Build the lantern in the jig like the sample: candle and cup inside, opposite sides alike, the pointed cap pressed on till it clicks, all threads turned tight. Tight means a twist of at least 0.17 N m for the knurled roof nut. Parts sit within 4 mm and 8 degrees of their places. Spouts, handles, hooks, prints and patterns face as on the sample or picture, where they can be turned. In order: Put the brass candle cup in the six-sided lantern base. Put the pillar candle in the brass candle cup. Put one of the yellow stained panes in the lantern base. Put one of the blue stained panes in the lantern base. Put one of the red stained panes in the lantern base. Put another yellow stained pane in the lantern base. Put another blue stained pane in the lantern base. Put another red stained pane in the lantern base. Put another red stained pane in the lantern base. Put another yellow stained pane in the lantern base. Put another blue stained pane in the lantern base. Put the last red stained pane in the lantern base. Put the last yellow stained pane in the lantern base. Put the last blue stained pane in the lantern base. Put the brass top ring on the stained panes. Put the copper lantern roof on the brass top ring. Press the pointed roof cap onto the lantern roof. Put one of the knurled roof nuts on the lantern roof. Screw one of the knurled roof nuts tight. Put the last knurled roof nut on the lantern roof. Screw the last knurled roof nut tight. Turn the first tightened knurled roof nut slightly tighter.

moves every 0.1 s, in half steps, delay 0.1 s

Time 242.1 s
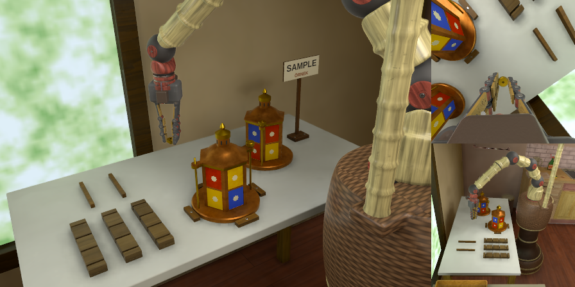C525 R460622534500600501400500508022e534492487

R529452436499458498500
R530452433499458498500
R530454433499458498500
R531456432499460498500
R530456433499460498500
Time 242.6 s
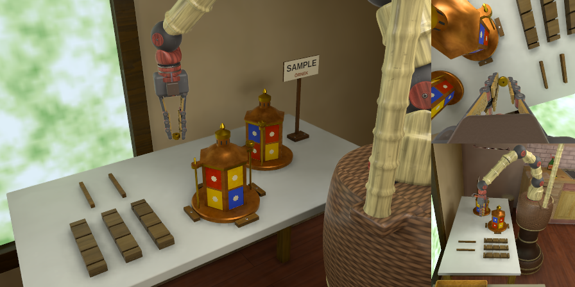C525 R467611517500600501404500471022e542480475

R530458433500458500500
R530458433500458500500
R531460432499460498500
R531460432499460498500
R533466430497458500500
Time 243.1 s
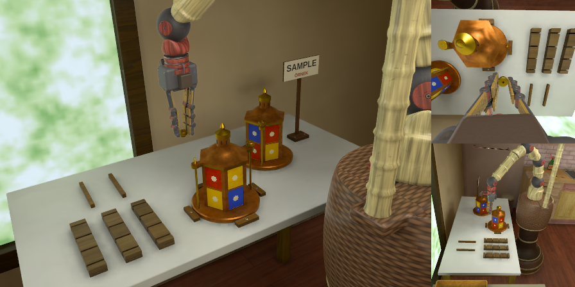C525 R474601500500600501421500439022e552470464

R532468429497458500500
R531476432499462498500
R528486437499468498500
R520502457499480498500
R512512479499490498500
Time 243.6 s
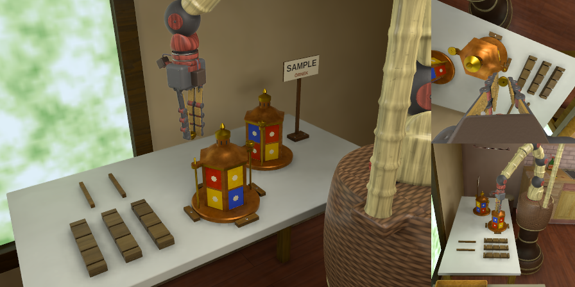C525 R481598484500600501442500418022e560464457

R504510495
R502502499498500501500
hold
R506496498
hold
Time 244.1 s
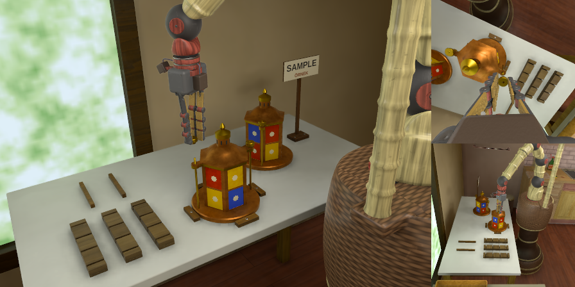C525 R481599483500600500444500417022e560465457

hold
hold
hold
hold
hold
R503496500
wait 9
R503508500
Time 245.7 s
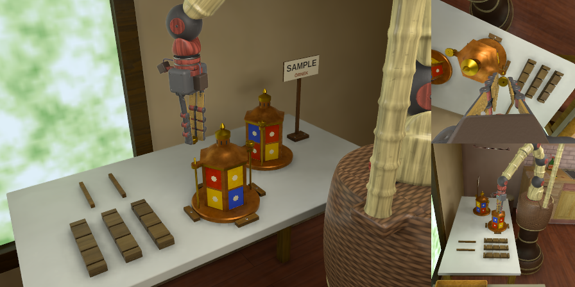C525 R481599483500600500443500418022e560465457

R504520499
R505534496
R505538496
R503534498
R504526499
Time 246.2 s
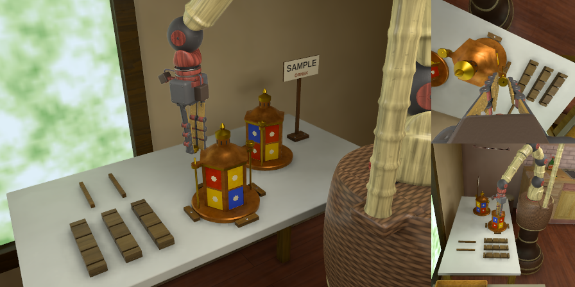C525 R482608483500600500443500418022e555468458

R504520499
R504518499
R502516499
R502512499
R502506499
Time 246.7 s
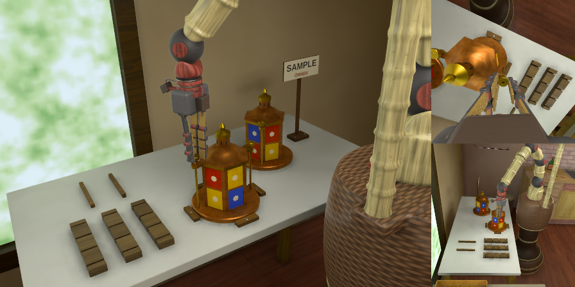C525 R482613483500600500443500418022e553470459

hold
hold
R503496500500546500500
R503496500500592500500
R503496500501614502500
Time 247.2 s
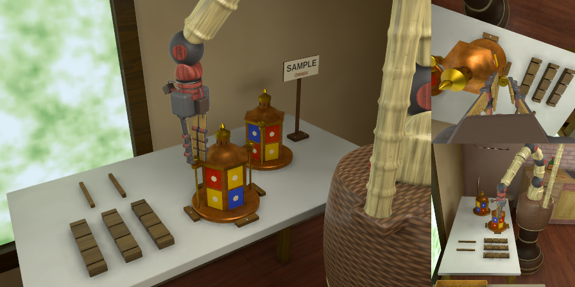C525 R482614483500600500421500438022e552470459

R503496500501616502500
R503496500498616501500
R504496502498618501500
R506496501500618500500
R506496501500618500500
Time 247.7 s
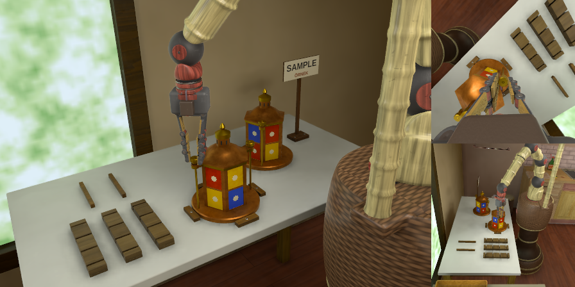C525 R481614483500600500410500544022e552470459

R506496501500616500500
R506496501500616500500
R507494500500616500500
R508494501500618500500
R508494501500618500500
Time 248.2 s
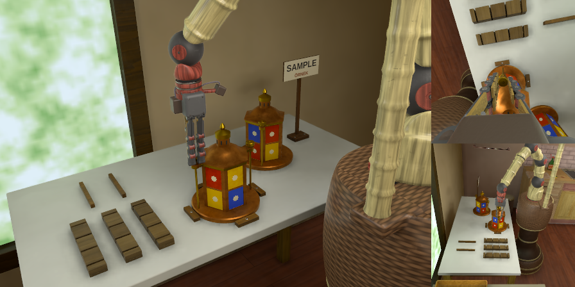C525 R481614483499600500481500598022e553470459

R507494500500618500500
R509494498500618500500
R509494498500618500500
R509494498499616498500
R509494498497616500500
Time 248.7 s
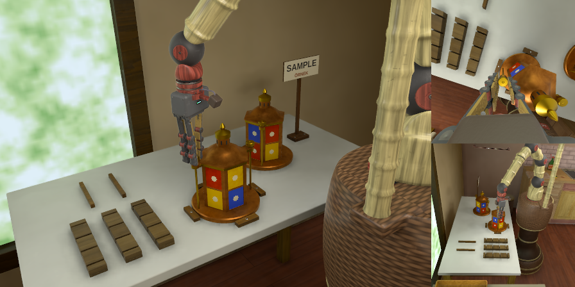C525 R481614484500600501574500567022e553470459

R506494498498616501500
R506494498498618501500
R506494498500618500500
R506494498498618501500
R505494496498616501500
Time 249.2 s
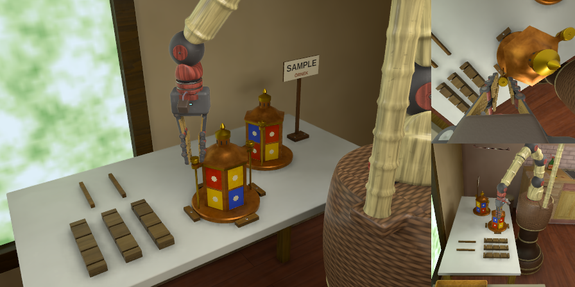C525 R482614484500600500596500471022e553470459

R505494496498616501500
R505494496500618500500
R503494498500618500510
R503494498498616501500
R503494498498608501500
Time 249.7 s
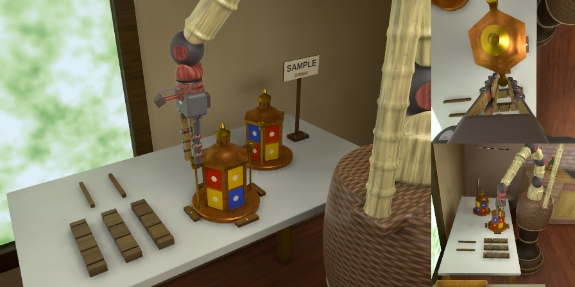C525 R482614483500600500525500403022e553470459

R503494498500572500500
R502494499500530500500
hold
R503498500
hold
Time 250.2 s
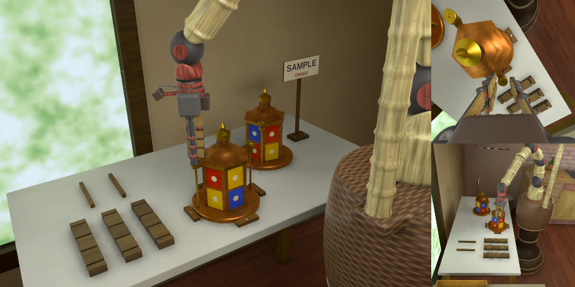C525 R482613483500600500493500400032e553470459

hold
hold
R502496499500454500500
R503496500500410500500
R503496500500386500500
R504496499500384500500
